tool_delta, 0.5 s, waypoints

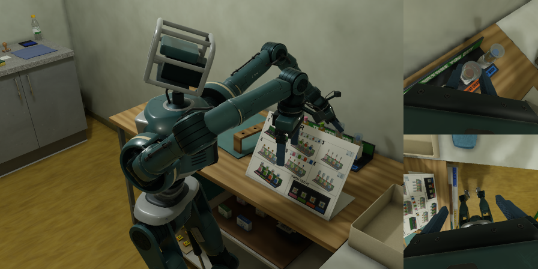R 215 627 978, 0 100 0, -48 0 -88, 110. L 583 925 1624, 65 76 -6, -10 0 -99, 38. Base. Camera 1073, -2 50 87, 100 4 0

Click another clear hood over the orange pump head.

R500500499 L491500511501499499489 B500500500
